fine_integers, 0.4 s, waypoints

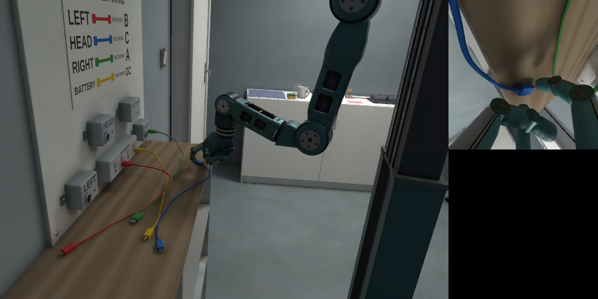R 475 -103 18, 59 -33 -73, 64 -36 68, 40, tips 0 30 106, 24 14 152, -24 14 152. Base. Camera 128 901 455, 25 -91 -35, -96 -28 6
47493,-10269,1834,21215,12345,4903,4045,0,2992,10643,2398,1385,15192,-2422,1398,15200,0,0,0

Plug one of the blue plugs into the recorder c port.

47507,-10284,619,21219,12352,4927,3976,0,2942,10603,2408,1348,15197,-2413,1393,15205,2,0,-2
